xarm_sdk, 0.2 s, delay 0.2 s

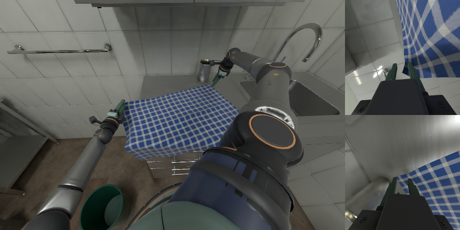R 349 -776 953, 32 -20 -93, -40 86 -32, 30. L 616 -229 957, 63 -76 -13, 4 20 -98, 30. Head -48 48. Camera 93 -59 1398, 45 -50 -74, -74 -67 0
right.set_servo_cartesian([349.0, -775.6, 952.8, -160.7, 11.4, -150.8])
right.set_gripper_position(318)
left.set_servo_cartesian([616.3, -228.8, 957.4, -97.5, 9.2, -141.5])
left.set_gripper_position(319)
head.move(-48.1, 48.1)

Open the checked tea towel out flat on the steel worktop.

right.set_servo_cartesian([351.9, -740.2, 997.3, -160.5, 9.1, -140.2])
left.set_servo_cartesian([619.7, -176.3, 979.3, -99.3, 23.9, -149.2])
left.set_gripper_position(378)
